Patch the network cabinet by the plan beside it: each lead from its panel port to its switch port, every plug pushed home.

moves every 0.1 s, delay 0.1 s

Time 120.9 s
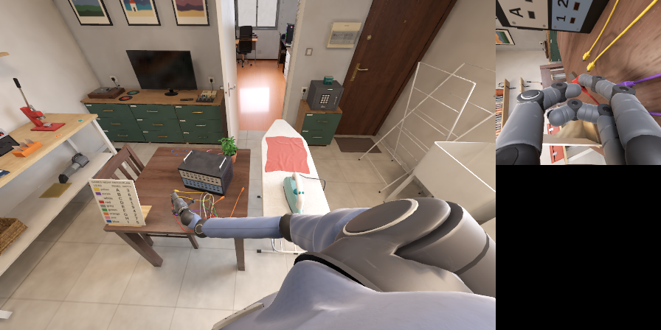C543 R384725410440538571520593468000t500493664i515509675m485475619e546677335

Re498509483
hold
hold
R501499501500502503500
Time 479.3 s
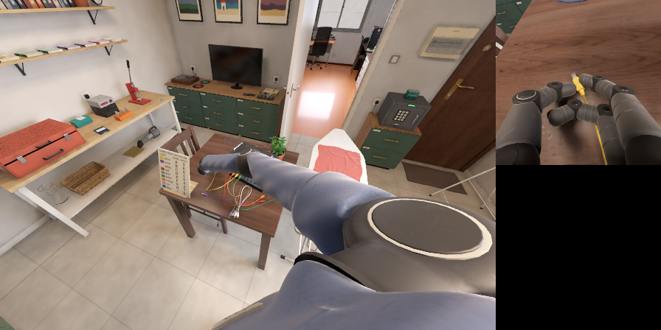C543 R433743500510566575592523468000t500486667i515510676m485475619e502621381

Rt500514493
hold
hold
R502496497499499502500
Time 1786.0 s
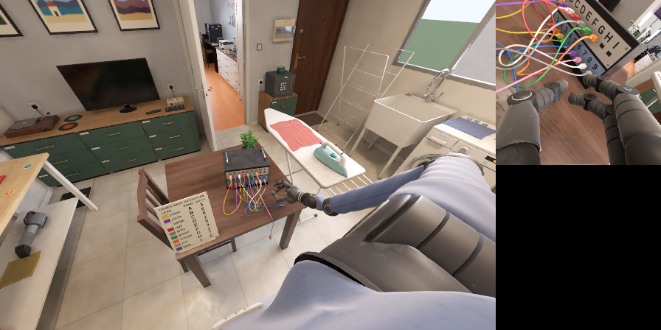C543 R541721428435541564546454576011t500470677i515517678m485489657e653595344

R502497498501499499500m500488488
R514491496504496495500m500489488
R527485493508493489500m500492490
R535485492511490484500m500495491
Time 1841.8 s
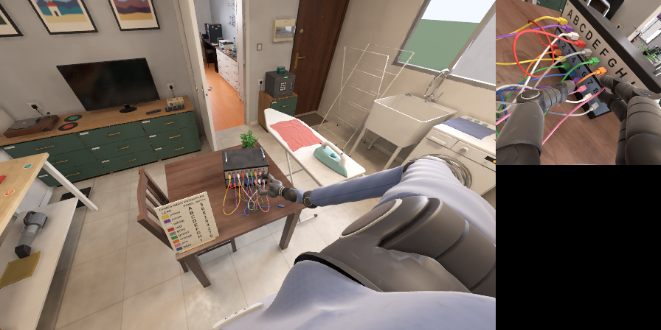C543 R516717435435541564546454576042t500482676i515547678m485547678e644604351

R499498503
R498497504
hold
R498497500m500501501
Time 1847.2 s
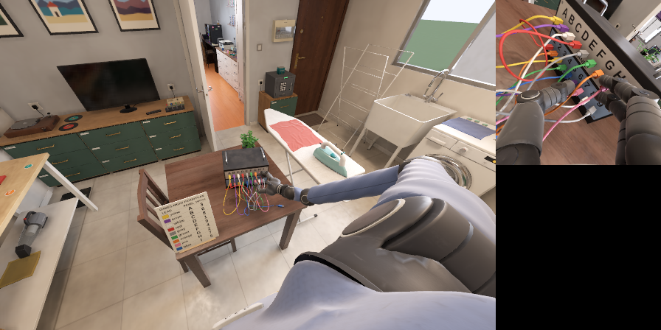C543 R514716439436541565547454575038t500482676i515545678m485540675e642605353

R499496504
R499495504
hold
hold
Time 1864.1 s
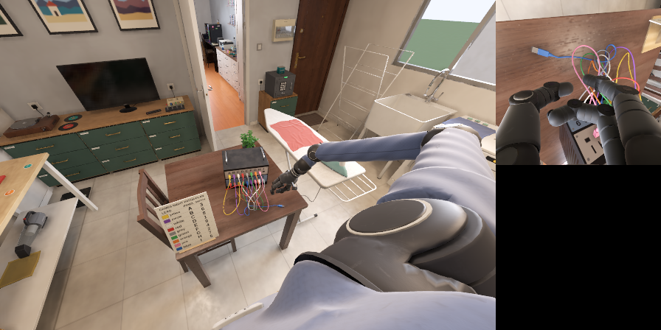C543 R541718419453588496416454472000t500480669i515517678m485475619e646580359

R508511496502471488500
R508512495500471488500
R508515495498472488500
R508519495497473488500
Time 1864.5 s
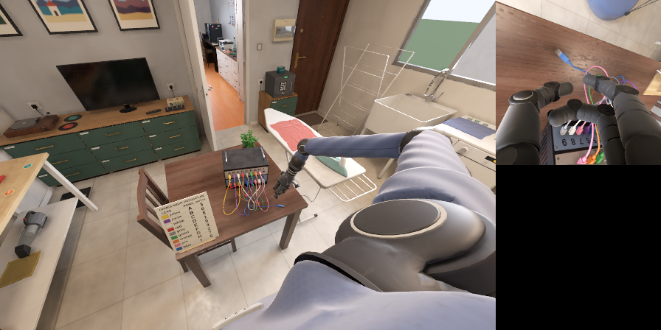C543 R545724418472594482428467439000t500480669i515517678m485475619e636587366

R506524496498482491500
R504528496499491495500
R503520497
R501508498500499498500
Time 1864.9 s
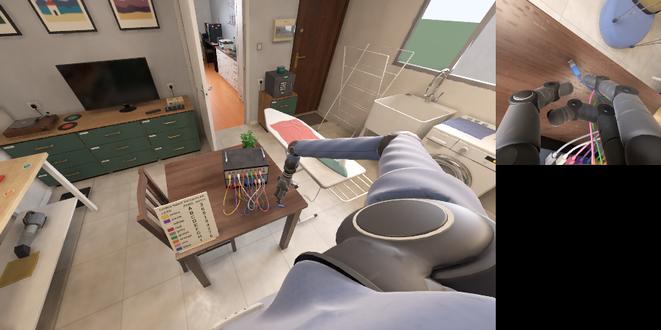C543 R548734416483595476438470427000t500480669i515517678m485475619e628594370

hold
hold
hold
hold
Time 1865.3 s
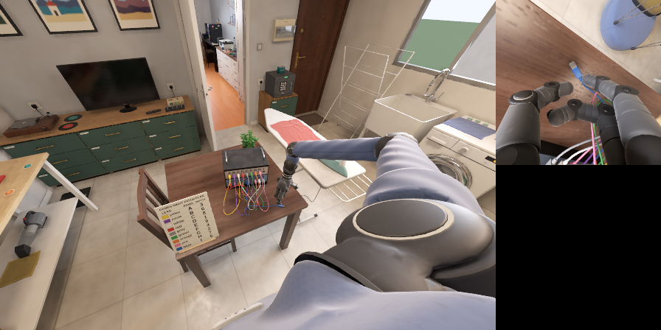C543 R548735416484596476438471427000t500480669i515517678m485475619e627595371

hold
R499506493497495500500
R498514489495491500500
R498516491496493500500
R500513497
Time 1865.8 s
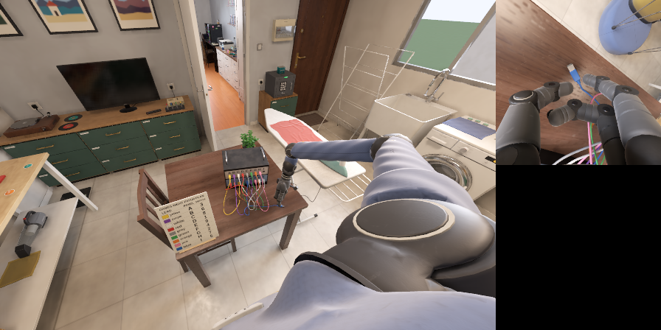C543 R548739414486594470444468424000t500480669i515517678m485475619e622599373

R502507498
R502501498
R502498498
R502499498
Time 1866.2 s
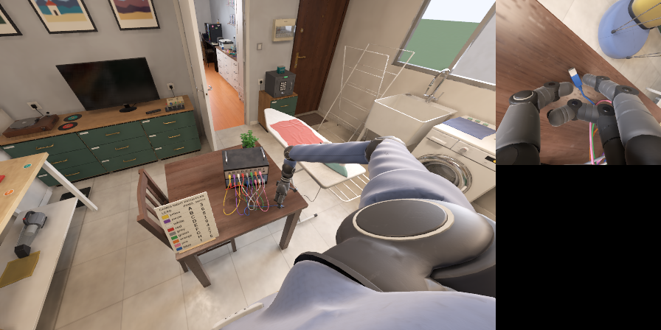C543 R549742413487594469444467424000t500480669i515517678m485475619e622600373

hold
hold
hold
R500500499
R500501499
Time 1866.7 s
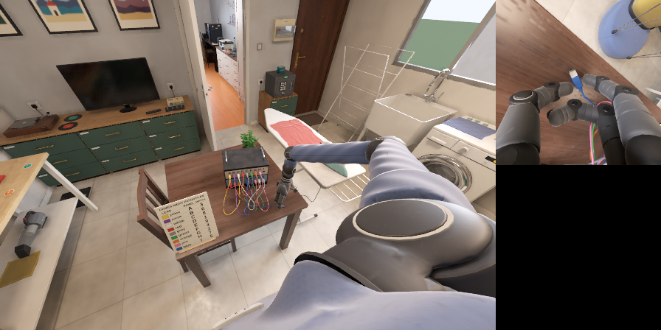C543 R549742413487594470444467424000t500480669i515517678m485475619e622600373

R500501499500500499500
hold
Rt500501498
Rt500499497
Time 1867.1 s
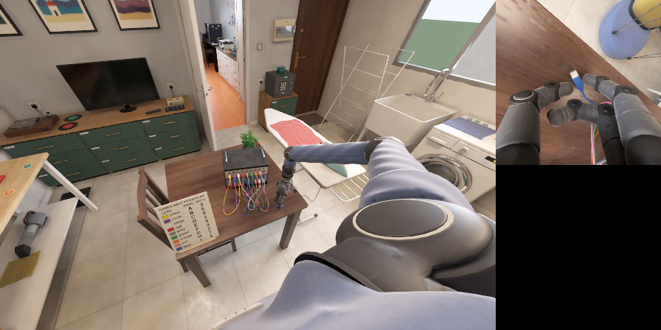C543 R549743413487594470444468424000t500481668i515517678m485475619e621600373

Rt500500497
R500499499t500499500
R500500499t500500502
R500500498
hold
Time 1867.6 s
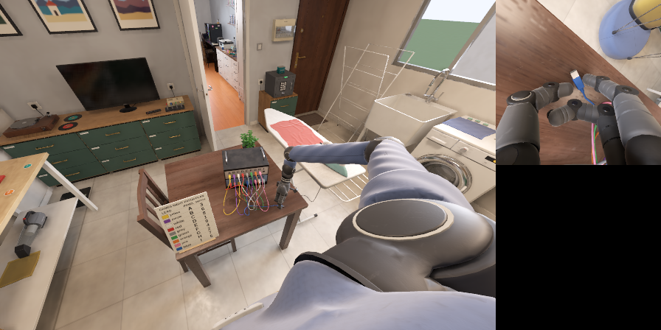C543 R549743414487594470444468424000t500481667i515517678m485475619e621601373

Rt500501500
Rt500501498
R499500499t500502497
R499500499t500501497
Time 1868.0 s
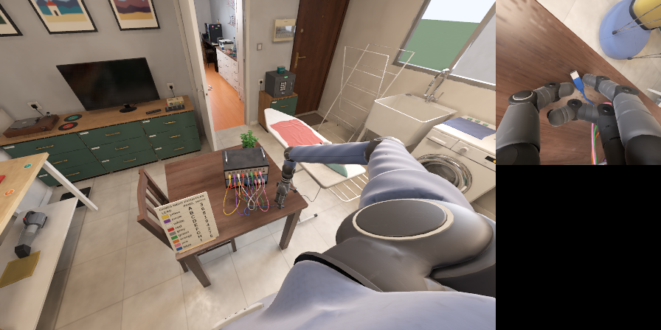C543 R549744413487594469444468424000t500482665i515517678m485475619e621601373

R499500499t500499501
Rt500498503
Ri500499500
Rt500498502
Rt500498501i500498500
Rt500507500i500488497
Rt500514498i500482492
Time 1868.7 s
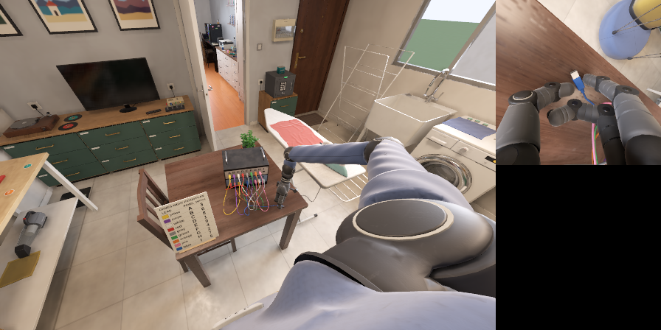C543 R549744414487594469444468424000t500483666i515516678m485475619e621601373

Rt500517496
Rt500512497
Rt500511495
Rt500510494
Rt500506495
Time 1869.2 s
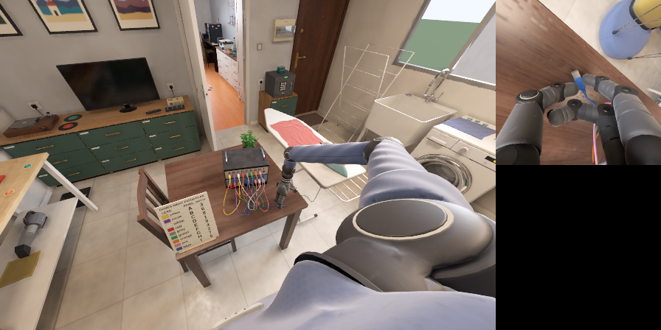C543 R549744414487594470444468424000t500489667i515515677m485475619e621601373

Rt500503496
Rt500502497
R500500498t500502497i500485494
hold
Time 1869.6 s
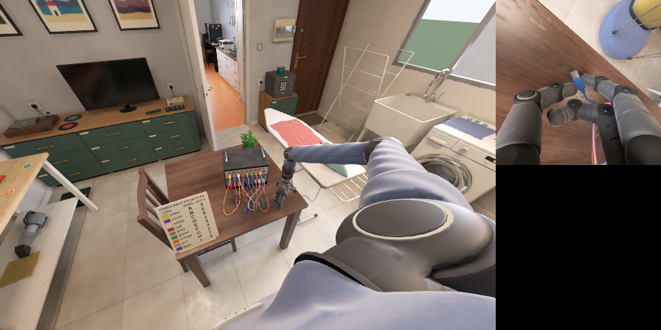C543 R549744414487594469444468424000t500487666i515513676m485475619e621601373

hold
R500497497501502501500
R500494494501504502500
R501489488502508504500
R501484483502513506500
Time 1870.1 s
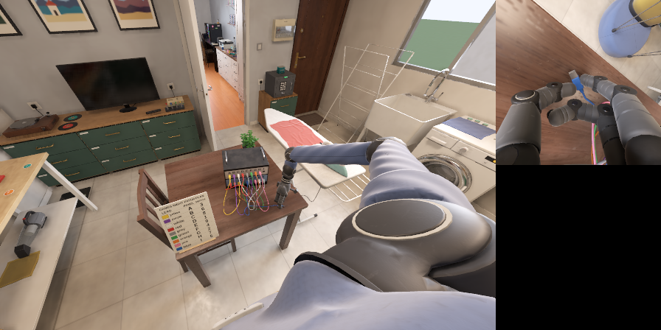C543 R549743412484594471442467426000t500485666i515511676m485475619e626599370

R500483479503517507500
R497485475504520508500
R494489473505522509500
R492493472506523509500
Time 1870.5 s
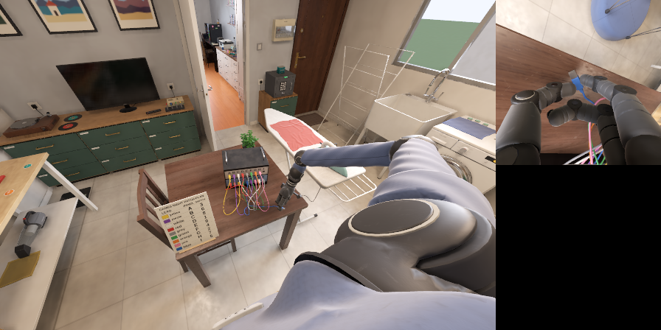C543 R548737404470593481427465441000t500485666i515511676m485475619e641589360

R491498472507523508500
R490501471507522508500
R489504470510519510500
R489507470514515512500
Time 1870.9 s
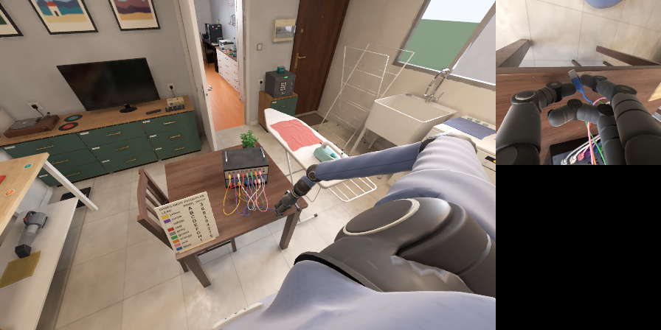C543 R543737393457590502416461462000t500485666i515511676m485475619e650583353

R490510469517513512500
R488512471518512512500
R487515473518512511500e499533488
R488518475519511510500e494547486
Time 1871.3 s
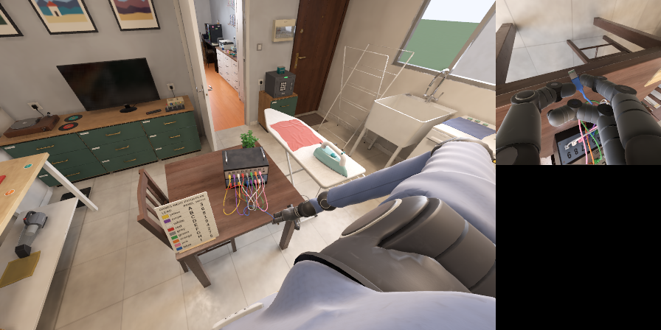C543 R538741382447579529416455469000t500485666i515511676m485475619e653589347

R487521478520508510500e489560482
R487524480521505510500
R487526485522504510500
R487528488522503509500
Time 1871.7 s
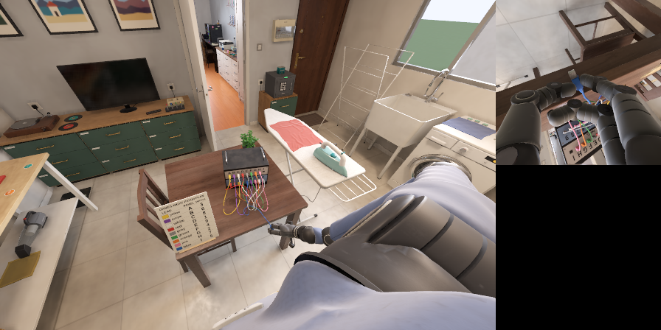C543 R533750375441561553420453464000t500485666i515511676m485475619e648614339

R488531490520502507500
R490533493516502506500
R491534496513502505500
R492533497512501504500
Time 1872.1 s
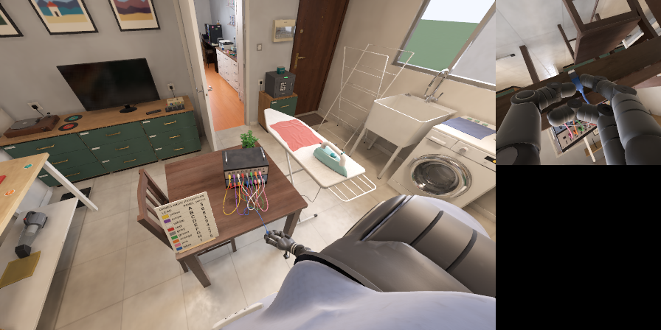C543 R529763373437539567424455454000t500485666i515511676m485475619e637640327

R493531498510501503500e469544478
R494527498508501503500
R496517499505501502500
R498509499503501501500
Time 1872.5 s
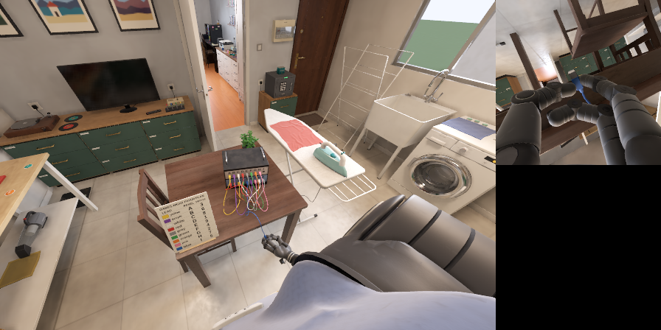C543 R526775373435527571426457449000t500485666i515511676m485475619e627655319

R499504499
hold
R499500499
hold
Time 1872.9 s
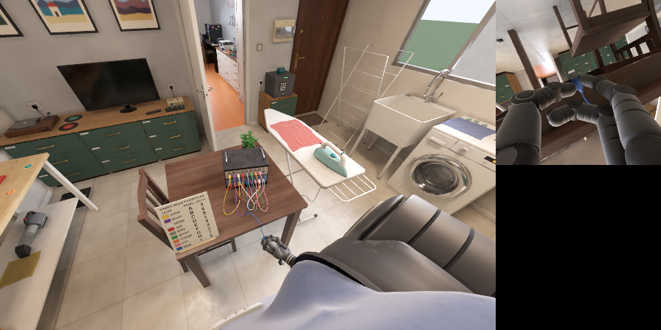C543 R526777373436525572426457448000t500485666i515511676m485475619e625657318

hold
hold
R499501499501500500500
R498505500502500500500
R496509500502500501500
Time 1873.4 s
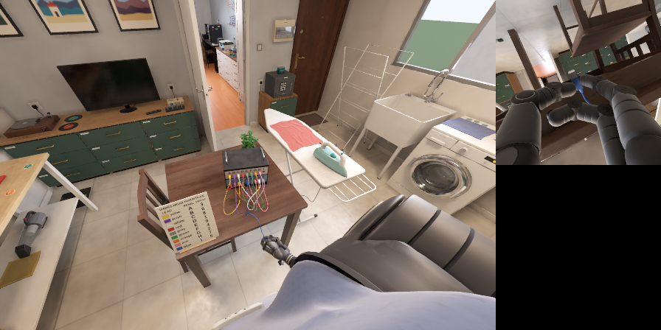C543 R525778373435524572426458448000t500485666i515511676m485475619e624658317

R495511501503500501500
R495512501503500501500
R494513501503500501500
R495513501503501501500
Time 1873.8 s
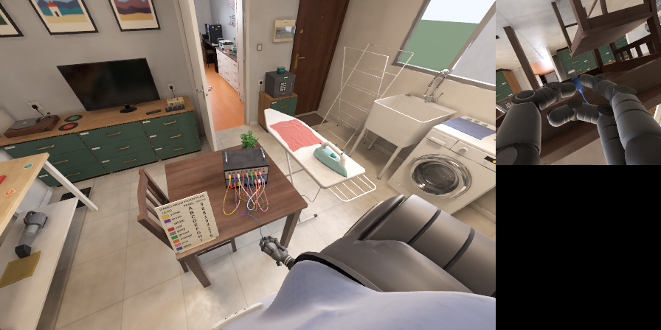C543 R523784374435520573427459446000t500485666i515511676m485475619e617665313

R495513501503501501500
R496513501504500501500
R496513501504500501500
R497512501503501501500
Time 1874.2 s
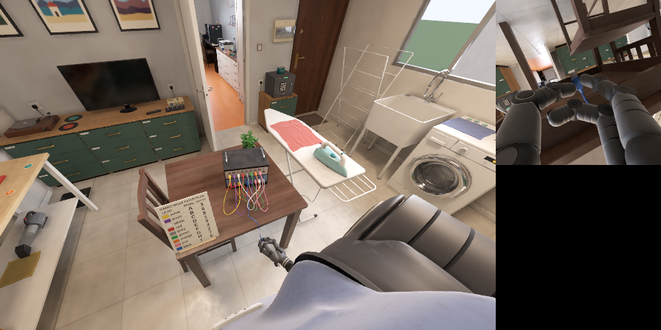C543 R521790375434515574428460444000t500485666i515511676m485475619e608673307

R498510501502501501500
R499507500
R499504500501500500500
hold
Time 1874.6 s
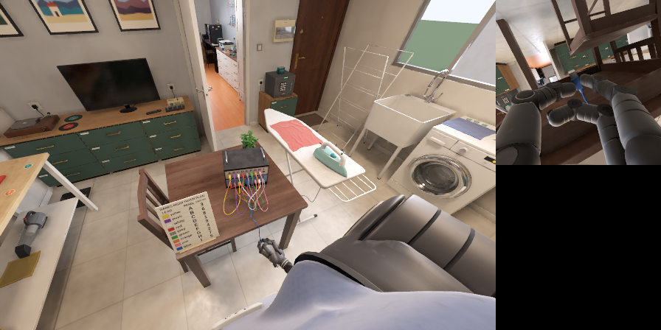C543 R521794375434512574428461443000t500485666i515511676m485475619e602677303

hold
hold
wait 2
R499498500
hold
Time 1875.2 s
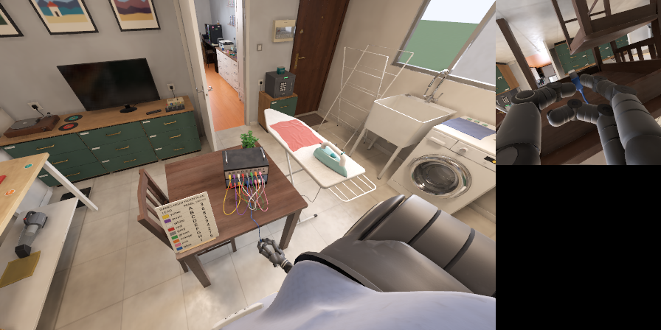C543 R521794376434512574428461443000t500485666i515511676m485475619e601677303

hold
R500499499
hold
Rt500488501i500509500
Rt500484503i500509499
Rt500486502i500510500
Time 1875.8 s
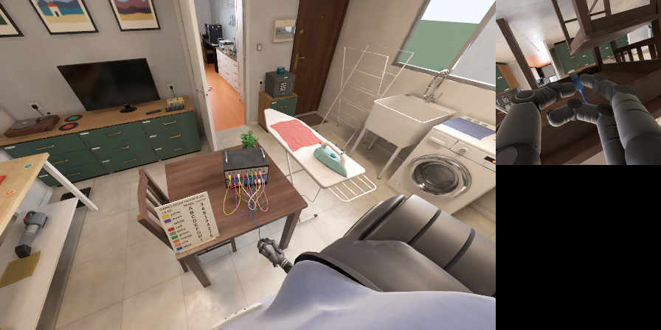C543 R521794376434512574428461443000t500480667i515513675m485475619e601677303

Rt500488502i500511502
Rt500497501i500506503
Rt500501501i500502503
Ri500499501
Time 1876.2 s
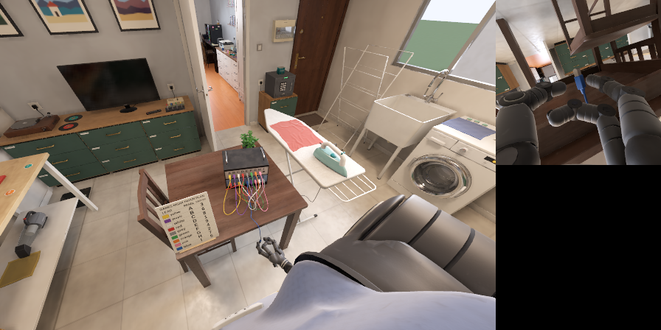C543 R521794376434512574428461443010t500467669i515524677m485475619e601677303

hold
Rt500501500i500499500
hold
hold
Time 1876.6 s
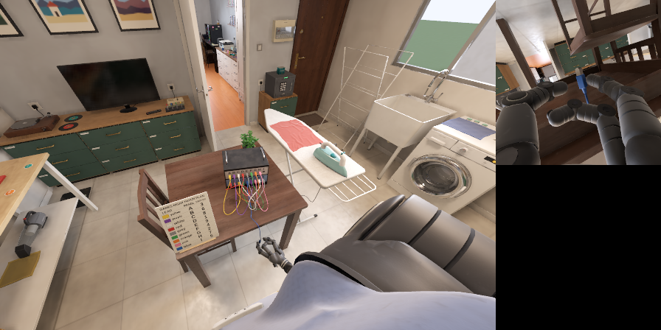C543 R521794376434512574428461443006t500470670i515523678m485475619e601677303

R503498490
R507498481
R509499477
R509499479500501500500e509500486
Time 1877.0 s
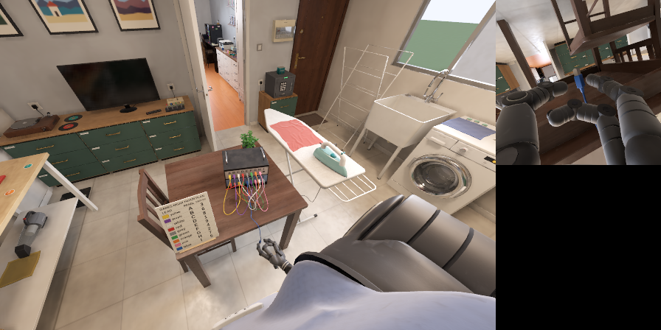C543 R523794371434513574428461443006t500470670i515523678m485475619e604677300

R505499486494502498500e523489498
R502499492487504496500e534477514
R500497498484504494500
R499499497483504494500
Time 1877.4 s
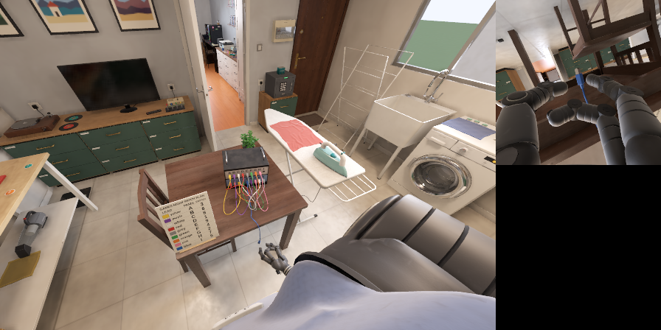C543 R524794366439524575424457452006t500470670i515523678m485475619e615669304

R499498497483504494500
R499498496482504494500
R499498497482504494500
R500498497483504495500
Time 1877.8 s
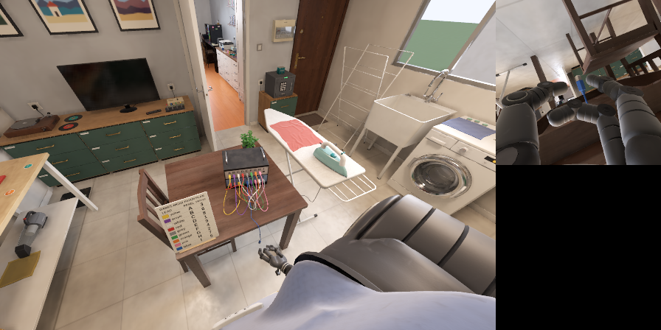C543 R525795365447548570417454468006t500470670i515523678m485475619e626659312

R500498498483504495500
R500498499484503495500
R499498499490502496500
R500498499495500498500
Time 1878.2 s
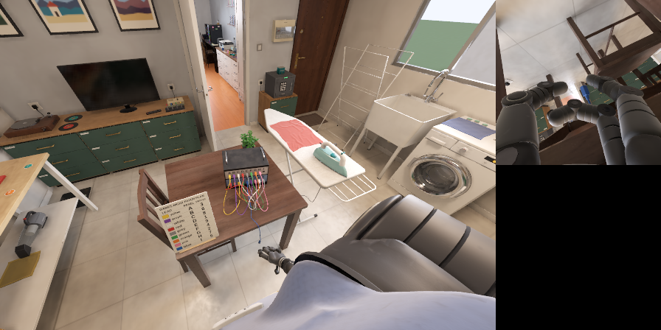C543 R525795364455566560412455484006t500470670i515523678m485475619e630652319

R500499499
hold
R499499499500500500500
hold
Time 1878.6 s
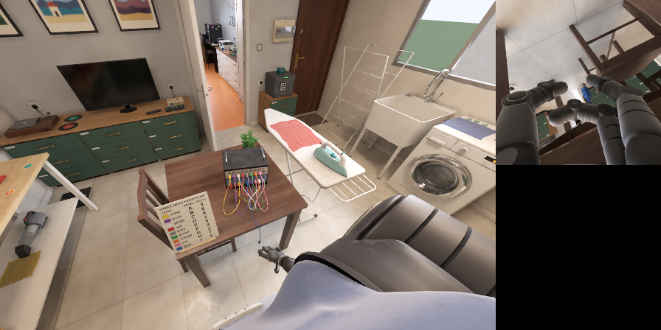C543 R525795363455568558412455485006t500470670i515523678m485475619e631651320

hold
Rt500510499i500494500
hold
hold
hold
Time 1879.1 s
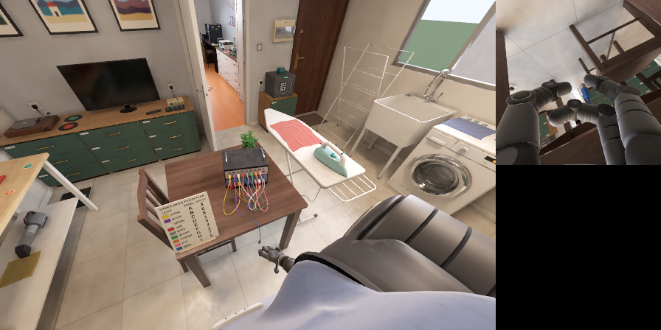C543 R525795363455568558412455485000t500479669i515518678m485475619e631651320

hold
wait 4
R500495501500493501500
R501493503500485503500e507482521
R503494508500482503500
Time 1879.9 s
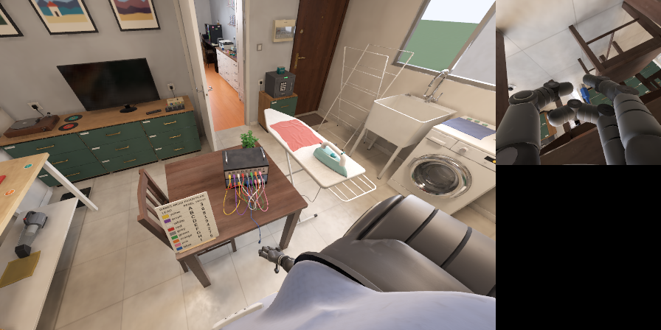C543 R525794364451567556414454479000t500480669i515517678m485475619e632648323

R504498511500482503500
R503499512500481503500
R501499512500481503500
R499498514500481503500
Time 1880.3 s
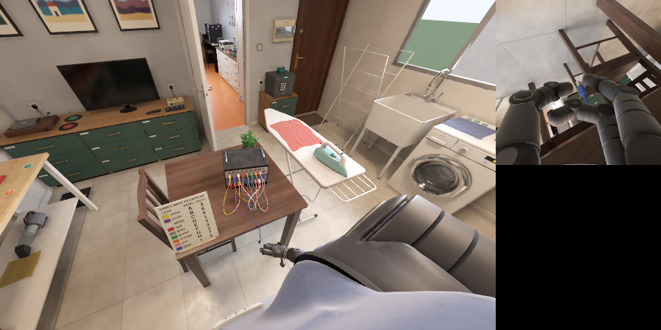C543 R525794367435564541424451457000t500480669i515517678m485475619e633641331

R499499513500481503500
R498499511501482503500
R498499509501484503500
R499498505500489502500
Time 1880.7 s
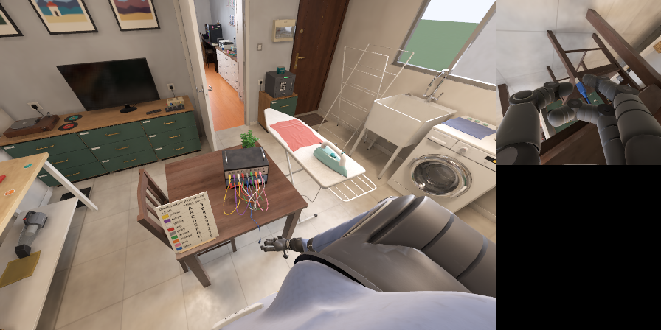C543 R524794372424561524440448439000t500480669i515517678m485475619e630639338

R500498501
R500499500500498500500
hold
hold
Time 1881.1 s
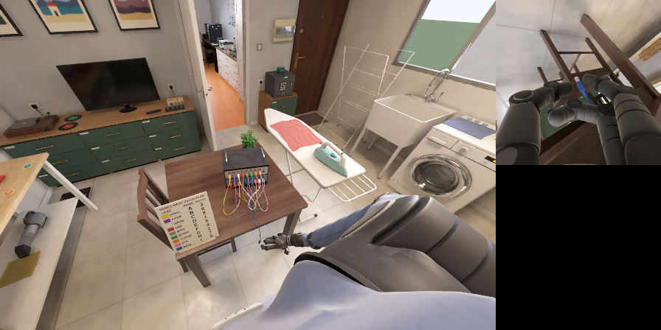C543 R524794373422560518445448435000t500480669i515517678m485475619e629639340

hold
R498498500
R496497501
R493497502501501499500
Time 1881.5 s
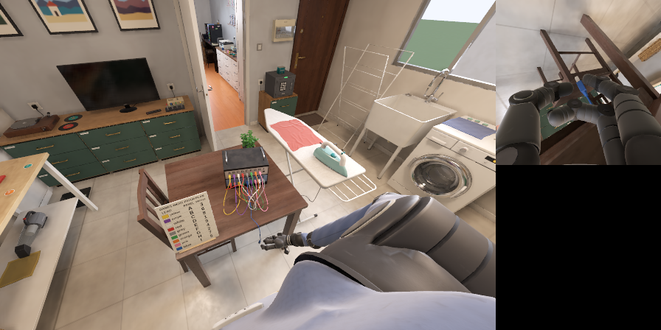C543 R523794373422560518445448435000t500480669i515517678m485475619e629639340

R491497503501501498500
R491497503
R491497503501500499500
R491498502501500499500
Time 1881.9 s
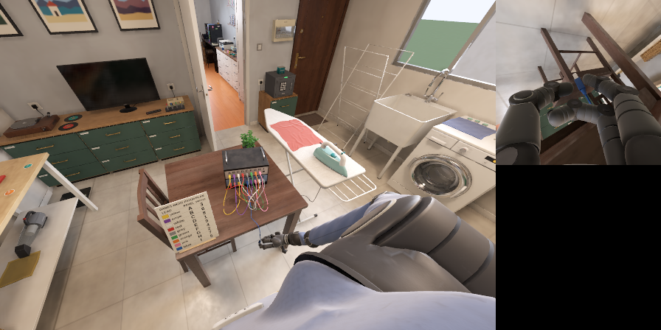C543 R520793375423561519444449435000t500480669i515517678m485475619e628639341

R492498502
R495497501500500499500
R497498500
R499498500
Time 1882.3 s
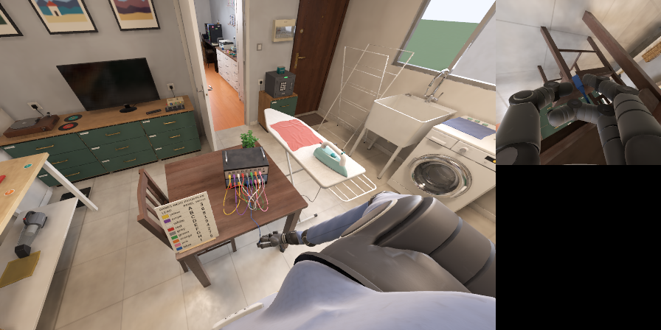C543 R518793376424562519443450435000t500480669i515517678m485475619e627639342

hold
hold
R500499499
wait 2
Rt500507499i500489497
Ri500483493
Rt500506500i500484493
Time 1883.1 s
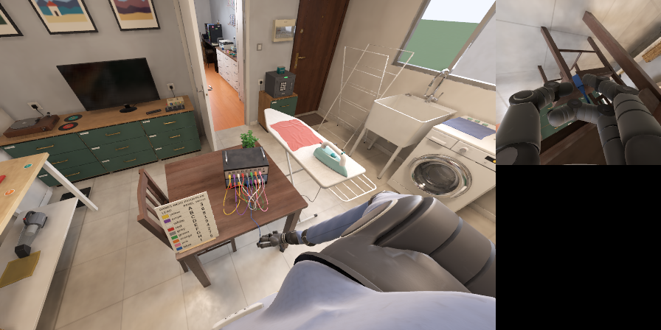C543 R518793376424562519443450435000t500483668i515512677m485475619e627639342

Rt500506498i500485492
Rt500510495i500483491
Rt500511494
Rt500512494
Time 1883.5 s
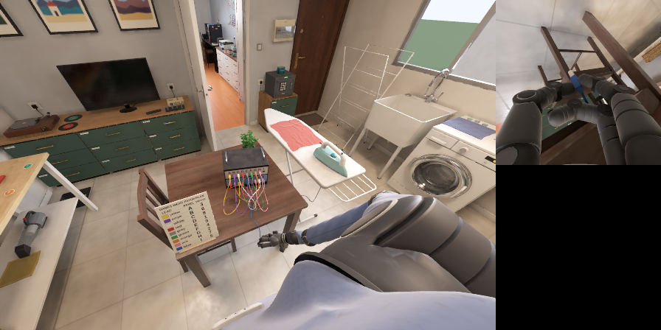C543 R518793376424562519443450435000t500484669i515509675m485475619e627639342

Rt500513494
Rt500514493
hold
hold
R502496498
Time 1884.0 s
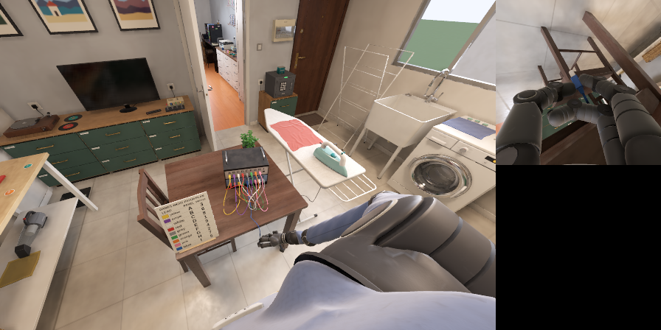C543 R518793376424562519443450435000t500486668i515510675m485475619e627639342

R505492496500501499500e504493502
R511485493500502498500e511486502
R516479490500502498500e517480502
R520473490501500498500
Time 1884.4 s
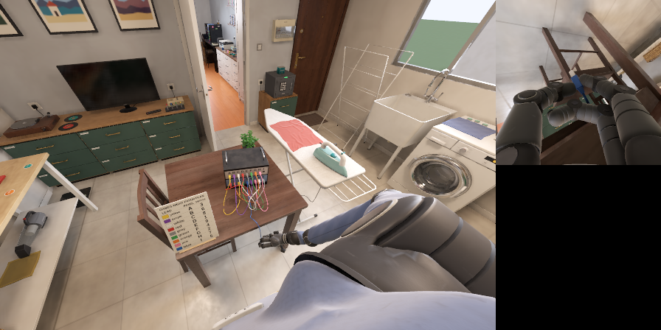C543 R521789374426564520441451436000t500486668i515510675m485475619e632633342

R521469493502497498500
R520466497504494499500
R518464500505492499500
R517463502506491499500
